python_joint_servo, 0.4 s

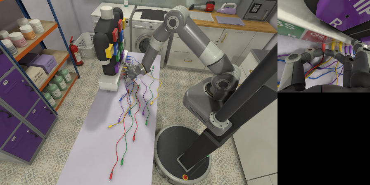R joints -21 52 3 112 29 -37 41, 697 232 49, 72 15 -68, 63 -56 55, 4, tips 0 -15 159, 30 95 176, 0 12 162, -30 95 176. Torso joints 860. Base. Camera -99 689 887, 51 -39 -76, -58 -82 3
arm.servo_j([-0.369, 0.908, 0.050, 1.948, 0.499, -0.645, 0.720])
arm.gripper.move(0.004)
arm.move_thumb(0.000, -0.015, 0.159)
arm.move_index(0.030, 0.095, 0.176)
arm.move_middle(0.000, 0.012, 0.162)
arm.move_ring(-0.030, 0.095, 0.176)
torso.move(0.860)
base.move(0.000, 0.000, 0.000)

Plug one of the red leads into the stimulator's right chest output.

arm.servo_j([-0.378, 0.912, 0.047, 1.933, 0.507, -0.637, 0.714])
arm.gripper.move(0.000)
arm.move_thumb(0.000, 0.005, 0.145)
arm.move_index(0.030, 0.094, 0.176)
arm.move_middle(0.000, -0.019, 0.139)
arm.move_ring(-0.030, 0.094, 0.176)
